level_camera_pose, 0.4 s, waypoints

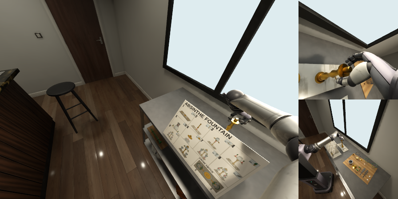R 511 483 361, 0 100 0, 97 0 -24, 49, tips 13 8 104, 20 69 105, 4 69 105, -8 34 55. Base. Head 0 41. Camera 688, 0 66 76, 100 0 0
R628621340500600500597500476049t500500500i500500500m500500500r500500500 B500500500 E500500

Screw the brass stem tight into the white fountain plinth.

R627621340500600500576500565046t500502500r500500501
